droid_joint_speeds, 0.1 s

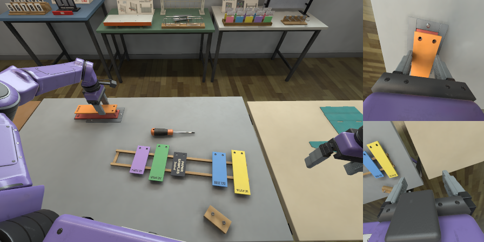R joints 149 89 44 126 -38 -125 81, 380 -360 1019, 0 0 -100, 0 -100 0, 94. L joints 114 47 29 62 107 75 -103, 577 488 875, 0 0 -100, -98 -20 0, 54. Torso joints 739. Base. Camera 124 14 1448, 61 12 -79, 19 -98 0

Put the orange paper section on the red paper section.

[0.00, 0.00, 0.00, 0.00, 0.00, 0.00, 0.00, 0.00, -0.01, 0.00, 0.00, -0.01, 0.00, -0.01, 0.00, 0.53, 0.000, 0.000, 0.000, 0.00]
